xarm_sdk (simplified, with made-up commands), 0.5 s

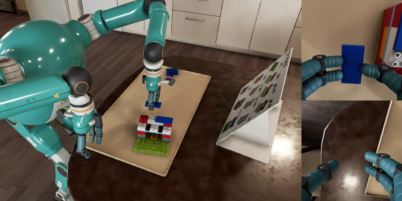R 454 -272 154, 0 -1 -100, -24 97 -1, 41, tips 0 -29 145, 12 29 147, -12 29 147. L 503 68 85, 0 0 -100, 24 -97 0, 25, tips 0 22 130, 12 -20 130, -12 -20 130. Base. Camera 832 -648 722, -34 71 -62, 90 43 0
right.set_servo_cartesian([454.0, -272.4, 153.6, -179.3, -0.1, -166.4])
right.set_gripper_position(275)
right.move_thumb(0.0, -29.3, 145.4)
right.move_index(11.5, 28.7, 147.1)
right.move_middle(-11.5, 28.6, 147.1)
left.set_servo_cartesian([502.7, 68.2, 85.0, -179.9, -0.1, 14.0])
left.set_gripper_position(171)
left.move_thumb(0.0, 22.2, 129.7)
left.move_index(11.5, -20.2, 130.4)
left.move_middle(-11.5, -20.2, 130.4)
base.move(0.0, 0.0, 0.0)

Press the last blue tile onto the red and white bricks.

right.set_servo_cartesian([454.0, -272.3, 154.3, -179.4, -0.1, -166.4])
right.set_gripper_position(276)
right.move_thumb(0.0, -29.5, 145.4)
right.move_index(11.5, 29.0, 147.0)
right.move_middle(-11.5, 28.4, 147.2)
left.set_servo_cartesian([512.5, -4.4, 94.7, -180.2, -0.2, 14.0])
left.set_gripper_position(147)
left.move_thumb(0.0, 21.2, 129.5)
left.move_index(11.5, -18.3, 129.7)
left.move_middle(-11.5, -18.4, 129.7)
base.move(-0.1, 0.1, 0.0)
